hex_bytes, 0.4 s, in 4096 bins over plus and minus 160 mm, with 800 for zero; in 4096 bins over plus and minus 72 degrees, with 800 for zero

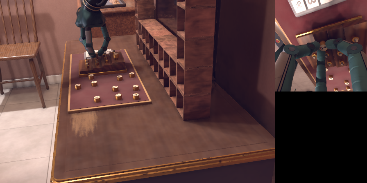R -164 324 1065, 0 100 0, 80 0 -60, 11, tips 0 -11 151, 17 10 151, -9 5 151. Base. Camera 1143, -2 41 91, 100 5 0

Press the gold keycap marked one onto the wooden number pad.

7FE8048B58017FE808E9F7FA8487C17C27DD7B984D7C27A7800800800
